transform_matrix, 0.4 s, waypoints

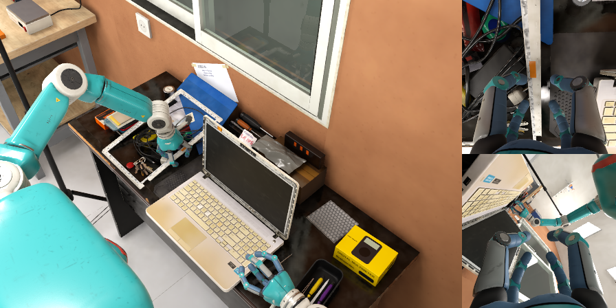R 411 -163 158, 1 100 1, -15 -1 99, 39, tips 0 -26 123, 26 0 123, 0 26 123, -26 0 123. L 566 350 45, 21 1 -98, 68 -72 14, 52, tips 0 32 123, 33 0 123, 0 -33 123, -33 0 123. Camera -27 -597 1213, 45 51 -73, 73 -68 -2
right matrix: -0.988 -0.152 0.008 0.411 0.009 -0.005 1.000 -0.163 -0.152 0.988 0.006 0.158; gripper: 0.039; thumb: 0.000 -0.026 0.123; index: 0.026 0.000 0.123; middle: 0.000 0.026 0.123; ring: -0.026 0.000 0.123
left matrix: 0.706 0.677 0.209 0.566 0.691 -0.723 0.006 0.350 0.155 0.140 -0.978 0.045; gripper: 0.052; thumb: 0.000 0.032 0.123; index: 0.033 0.000 0.123; middle: 0.000 -0.033 0.123; ring: -0.033 0.000 0.123

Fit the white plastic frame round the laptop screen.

right matrix: -0.988 -0.152 0.008 0.412 0.009 -0.005 1.000 -0.163 -0.152 0.988 0.006 0.158; index: 0.026 0.000 0.124; middle: 0.000 0.026 0.124; ring: -0.026 0.000 0.124
left matrix: 0.696 0.690 0.201 0.594 0.704 -0.710 -0.001 0.357 0.142 0.142 -0.980 0.051; middle: 0.000 -0.032 0.123; ring: -0.034 0.000 0.123
